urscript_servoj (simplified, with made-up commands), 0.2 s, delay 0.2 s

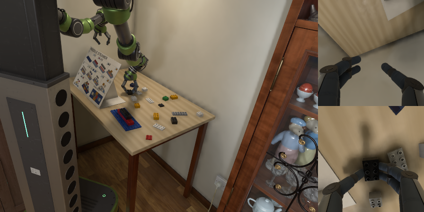R joints -7 37 35 33 -94 55, 607 -94 23, 0 0 -100, 62 -79 0, 25, tips 0 -21 143, 12 22 146, -12 22 146. L joints -7 48 57 -38 -103 -63, 782 206 280, 37 1 -93, -35 93 -13, 44, tips 0 31 145, 12 -30 147, -12 -30 147. Torso joints 703. Base. Camera -706 -623 698, 85 20 -48, 28 -95 11
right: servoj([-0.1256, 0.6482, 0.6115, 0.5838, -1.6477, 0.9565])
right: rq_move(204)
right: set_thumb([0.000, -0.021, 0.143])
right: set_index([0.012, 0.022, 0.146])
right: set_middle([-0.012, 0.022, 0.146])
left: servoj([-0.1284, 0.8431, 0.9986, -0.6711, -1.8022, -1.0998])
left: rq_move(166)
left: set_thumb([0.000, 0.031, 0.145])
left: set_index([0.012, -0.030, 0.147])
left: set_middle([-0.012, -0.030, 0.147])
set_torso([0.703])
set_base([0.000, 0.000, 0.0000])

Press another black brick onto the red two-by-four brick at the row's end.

right: servoj([-0.1287, 0.5708, 0.8280, 0.5655, -1.7680, 0.9467])
right: rq_move(233)
right: set_thumb([0.000, 0.001, 0.134])
right: set_index([0.012, 0.002, 0.139])
right: set_middle([-0.012, 0.002, 0.139])
left: rq_move(165)
set_base([0.000, 0.000, -0.0001])
